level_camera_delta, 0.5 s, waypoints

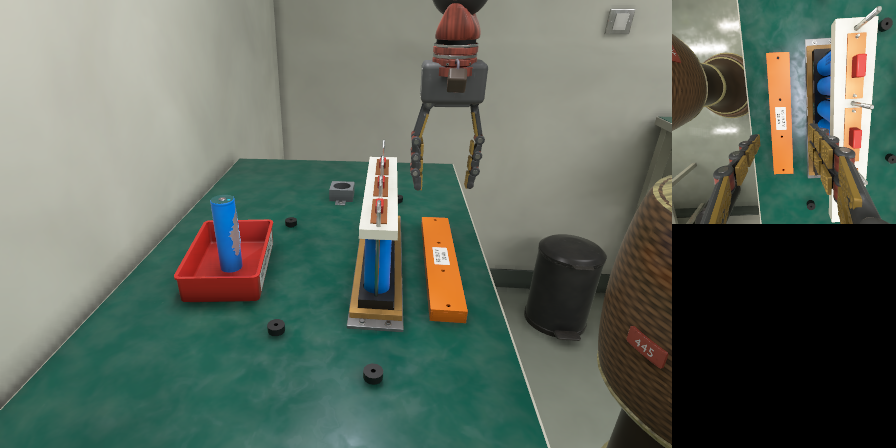R 174 268 701, 1 100 0, -99 1 13, 70. Base. Camera 444, -1 45 89, 100 1 0

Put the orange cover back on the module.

R509650499500500500500
